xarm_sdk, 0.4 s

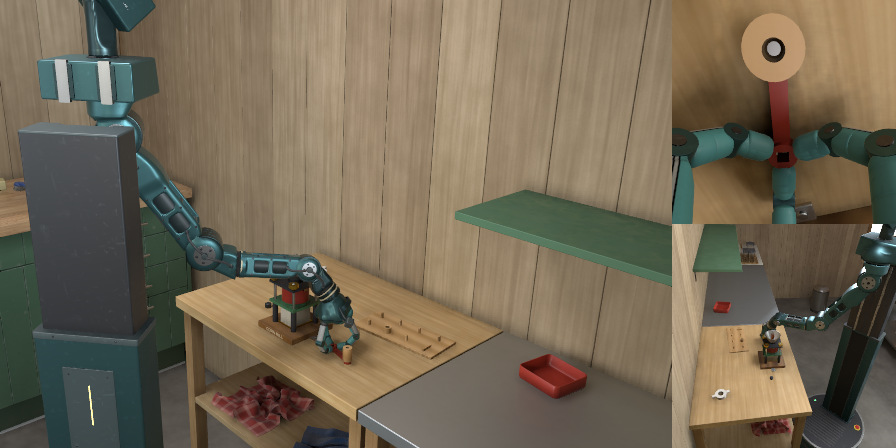R 214 -486 850, -1 -1 -100, -5 100 -1, 17, tips 0 -18 135, 15 8 136, -13 7 136. Base. Camera -1406 -672 1766, 94 11 -33, 12 -99 2
arm.set_servo_cartesian([214.1, -486.4, 850.3, -179.7, -0.6, -177.3])
arm.set_gripper_position(95)
arm.move_thumb(0.0, -18.0, 135.4)
arm.move_index(14.5, 8.4, 136.0)
arm.move_middle(-13.0, 7.5, 136.2)
base.move(0.0, 0.0, 0.0)

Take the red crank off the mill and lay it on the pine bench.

arm.set_servo_cartesian([214.5, -486.0, 850.0, -179.8, -0.4, -177.3])
arm.set_gripper_position(126)
arm.move_thumb(0.0, -21.2, 135.0)
arm.move_index(17.4, 9.9, 135.6)
arm.move_middle(-15.6, 8.8, 135.8)
base.move(0.1, 0.0, 0.0)
